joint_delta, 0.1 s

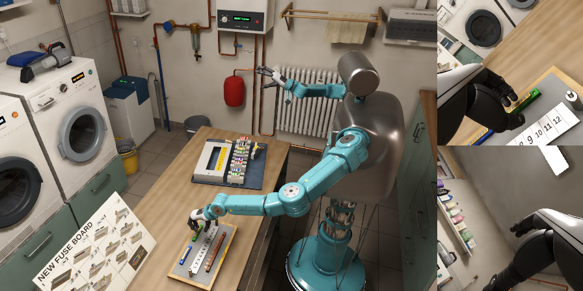R joints 38 61 -35 135 -29 -50 63, 529 -257 1294, 97 -11 -22, 25 32 91, 96, tips 15 -12 123, 21 106 124, 4 106 125. L joints 65 59 -78 60 83 -35 1, 571 494 919, 0 0 -100, -100 1 0, 24, tips 15 -27 125, 21 -66 125, 4 -67 126. Torso joints 389. Base. Camera 138 1313 2014, 31 -75 -58, -93 -36 -3

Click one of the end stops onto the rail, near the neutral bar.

Rt500500500i500500500m500500500 L536527495543488465526501t500500500i500500500m500500500 B500500500
